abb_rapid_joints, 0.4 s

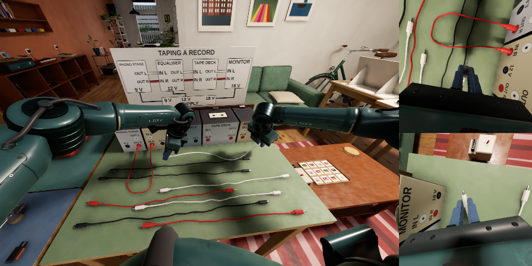R joints 96 61 -109 103 -115 82 -62, 493 -392 67, 22 -37 -90, -94 -32 -9, 11. L joints 97 -3 -114 63 -85 93 -31, 513 35 65, 3 42 -91, 100 -8 -1, 11. Torso joints 339. Base. Camera 114 -19 479, 77 -17 -62, -22 -98 0
T_ROB_R: MoveAbsJ [96.1,61.4,-108.5,103.1,-115.3,82.4,-61.8], vmax, fine, tool0;
T_ROB_R: g_MoveTo 10.9;
T_ROB_L: MoveAbsJ [96.9,-3.4,-114.4,63.2,-84.6,93.1,-30.5], vmax, fine, tool0;
T_ROB_L: g_MoveTo 11.2;
Set_torso [338.7];
Set_base [0.0,0.0,0.0];

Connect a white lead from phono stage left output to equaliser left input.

T_ROB_R: MoveAbsJ [100.1,54.8,-106.8,114.3,-112.5,88.0,-60.4], vmax, fine, tool0;
T_ROB_R: g_MoveTo 0.2;
T_ROB_L: MoveAbsJ [104.7,8.2,-115.2,83.7,-87.7,89.2,-38.7], vmax, fine, tool0;
T_ROB_L: g_MoveTo 0.0;
Set_torso [339.8];
Set_base [0.1,0.0,0.0];
